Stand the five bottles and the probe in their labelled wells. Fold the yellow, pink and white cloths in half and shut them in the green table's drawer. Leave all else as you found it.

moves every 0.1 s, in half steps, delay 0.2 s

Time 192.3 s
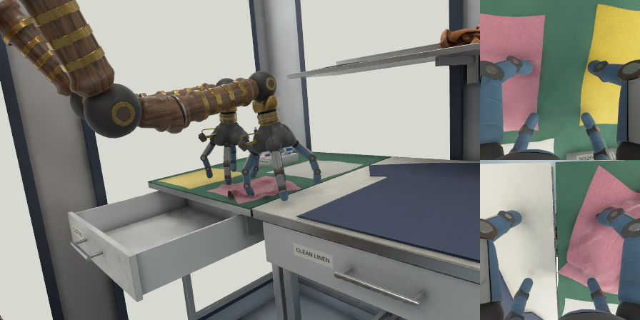C510 R523563496512599499508500600170t500405679i593499679m500595679r405500679e436499427 L483563552493599508400493507129t500575679i574500679m500426679r426500679e393490502

R496482502500500500500i502501500
R493480505500500503500
R490480507500500506500
R485484516500500508500
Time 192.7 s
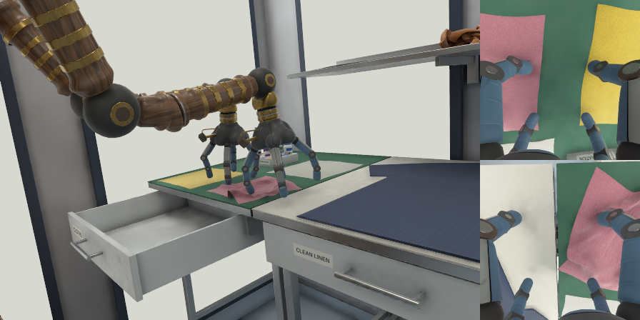C510 R522560496511599499507500600170t500405679i594500679m500595679r405500679e435498428 L483563552493599508400493507129t500575679i574500679m500426679r426500679e393490502

R478490523500500511500
R473494529501500514500
R470496532501500517500
R469496534502500518500
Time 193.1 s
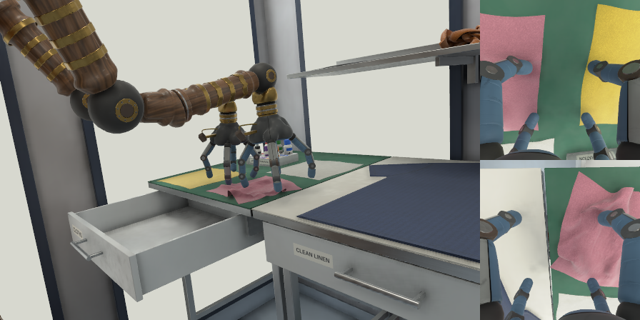C510 R518558501503600499507500600170t500405679i594500679m500595679r405500679e437496433 L483563552493599508400493507129t500575679i574500679m500426679r426500679e393490502

R467498532502500518500
R473498529502500515500
R477498525502500513500
R484498518500500508500
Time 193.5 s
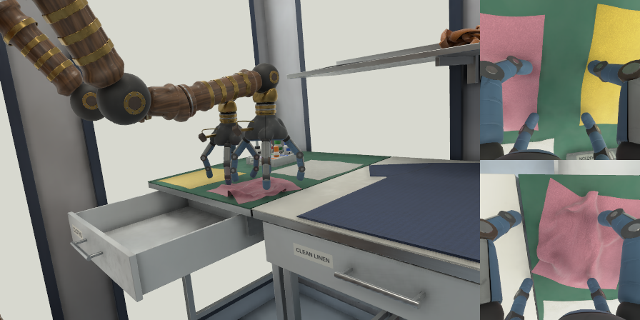C510 R511558508490600501507500600170t500405679i594500679m500595679r405500679e439492439 L483563552493599508400493507129t500575679i574500679m500426679r426500679e393490502

R488498510500500506500
R493498505
hold
hold
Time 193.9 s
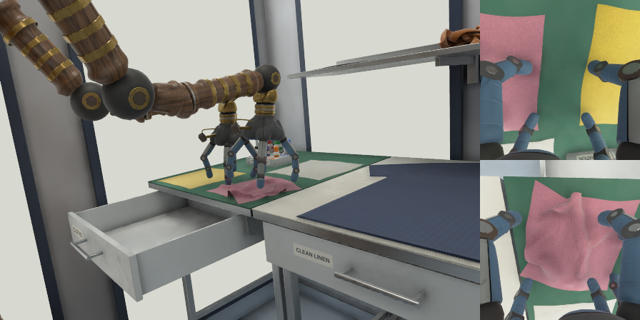C510 R509558511486599501508500600170t500405679i594500679m500595679r405500679e440491441 L483563552493599508400493507129t500575679i574500679m500426679r426500679e393490502

R499498499
hold
R499500499
R499504499
R497508497
R497512497
R499514499
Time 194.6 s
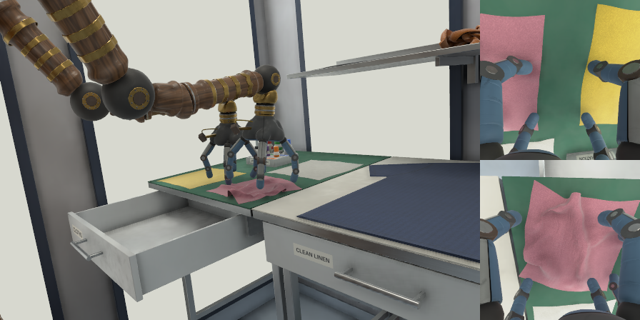C510 R509559511486599501508500600170t500405679i594500679m500595679r405500679e440491441 L483563552493599508400493507129t500575679i574500679m500426679r426500679e393490502

R500514500
R503510500
R506506503
R509502505
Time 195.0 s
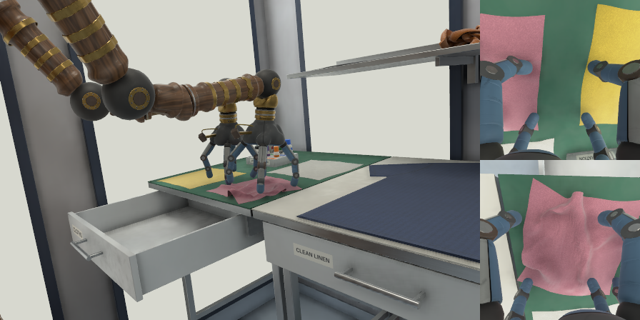C510 R509562511485599501507500600170t500405679i594500679m500595679r405500679e441491441 L483563552493599508400493507129t500575679i574500679m500426679r426500679e393490502

R510500504
R512500505
R512500508
R512500508
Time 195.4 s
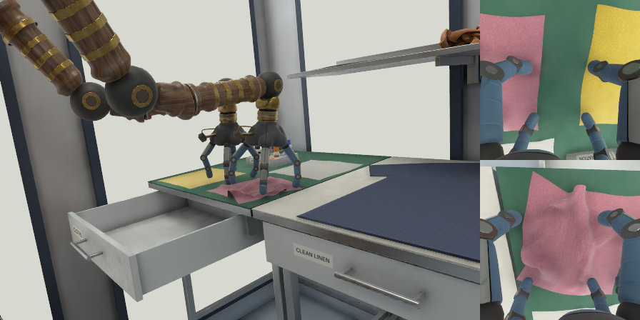C510 R511563512486599501508500600170t500405679i594500679m500595679r407499679e443489443 L483563552493599508400493507129t500575679i574500679m500426679r426500679e393490502

R512500505r497502500
R512500505r496502500
R512500505
R512500505r495503499
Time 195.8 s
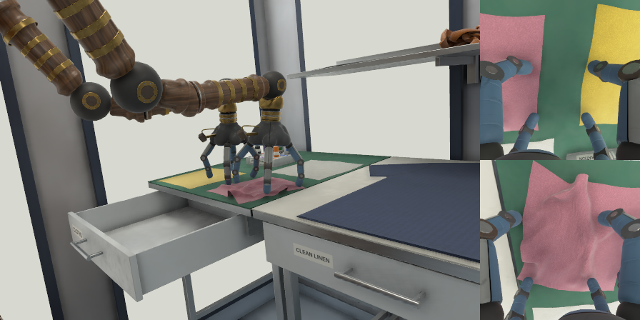C510 R514563514486599501508500600170t500405679i594500679m500595679r408499679e445487445 L483563552493599508400493507129t500575679i574500679m500426679r426500679e393490502

R512500505r495502499
R510500507
R509500505r495502499
R506500503
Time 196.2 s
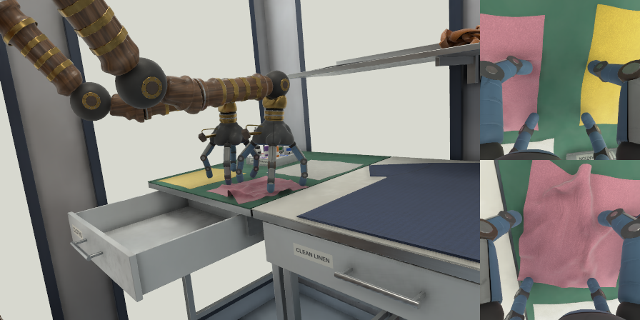C510 R517563516486599501508500600170t500405679i594500679m500595679r406500679e448485447 L483563552493599508400493507129t500575679i574500679m500426679r426500679e393490502

R503500500r496502499
R500500500
hold
hold
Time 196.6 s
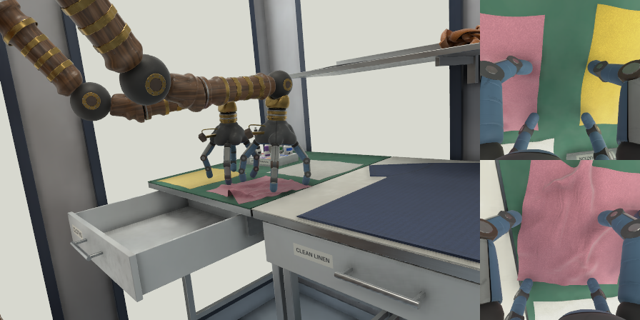C510 R518563517486599501508500600170t500405679i594500679m500595679r404501679e449484447 L483563552493599508400493507129t500575679i574500679m500426679r426500679e393490502

R499496499
R499492499r499501500 L496496496
R499484499r501500500 L494494492
R497480497m500499500r502499501 L493494490
R497478497t500501500r503498501 L491494489
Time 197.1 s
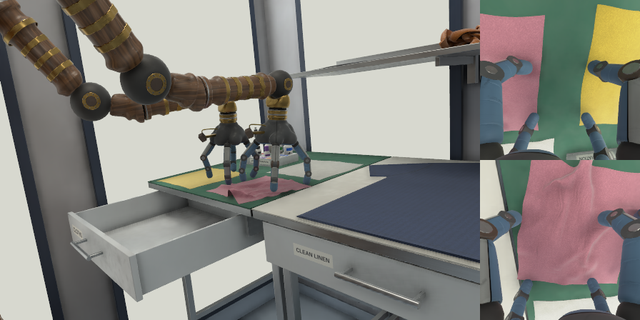C510 R518562517486599501508500600170t500405679i594500679m500595679r402502678e449484447 L483562551493599508400493507129t500575679i574500679m500426679r426500679e392491501

R497478494t500502500i498500500m500498500r504499501 L491494486
R497484492500500497500t500503500i495500501m500495501r506499501 L492494488
R498490487t500501500i498500500m500498500r501500500 L494496492
R498496485500500497500m500499500r501500500 L495498493
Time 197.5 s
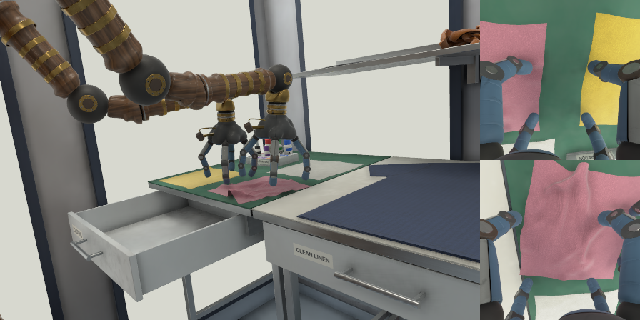C510 R518558516486599501508500600167t500407679i593500679m500593679r406500679e448485447 L481561549494599508400493507129t500575679i574500679m500426679r426500679e390492500

R497498483500500494500t500506501i490500501m500489501r510500501e488506495 L495498493
R495500482498500493500t500501500i499500500m500499500r501500500 L497498494
R496500480500500494500t500503499i497500499m500496499r503500499 L497500494
R498500482500500494500t500502499i498500499m500498499r502500499 L495500493
